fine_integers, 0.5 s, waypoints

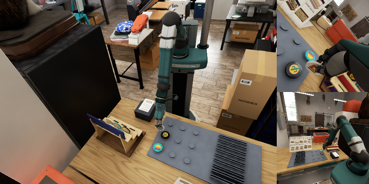R 607 -78 999, 15 -7 -99, 98 -11 16, 3, tips 15 38 124, 24 55 126, 6 55 125. Base. Camera 1194 41 1845, -69 -26 -68, -23 96 -13
60711,-7842,99859,22309,19892,1016,256,1503,3762,12437,2365,5493,12594,601,5544,12550,0,0,0

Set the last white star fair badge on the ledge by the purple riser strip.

61690,-19570,101354,23128,17589,835,0,1605,4463,12237,2275,5064,12454,578,5210,12413,11,-1,-1
